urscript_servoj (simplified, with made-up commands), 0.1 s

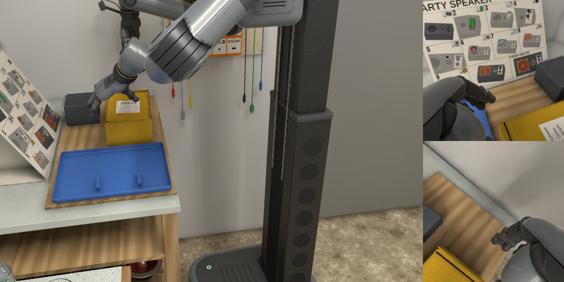R joints -18 25 12 125 24 -110 91, 350 -410 1013, 2 53 -85, -5 -85 -53, 96, tips 16 -13 122, 29 104 124, 6 107 125, -18 107 121. L joints 52 36 -94 109 12 -49 120, 423 -112 971, -20 -48 -85, -98 9 18, 96, tips 17 13 122, 29 -105 124, 6 -107 125, -18 -107 121. Torso joints 848. Base. Camera 450 1131 1490, -22 -85 -47, -97 25 -1
right: servoj([-0.3063, 0.4312, 0.2107, 2.1862, 0.4171, -1.9254, 1.5951])
right: rq_move(0)
right: set_thumb([0.016, -0.013, 0.122])
right: set_index([0.029, 0.104, 0.124])
right: set_middle([0.006, 0.107, 0.125])
right: set_ring([-0.018, 0.107, 0.121])
left: servoj([0.9011, 0.6248, -1.6478, 1.9086, 0.2106, -0.8558, 2.0965])
left: rq_move(0)
left: set_thumb([0.017, 0.013, 0.122])
left: set_index([0.029, -0.105, 0.124])
left: set_middle([0.006, -0.107, 0.125])
left: set_ring([-0.018, -0.107, 0.121])
set_torso([0.848])
set_base([0.000, 0.000, 0.0000])

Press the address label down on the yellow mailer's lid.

halt
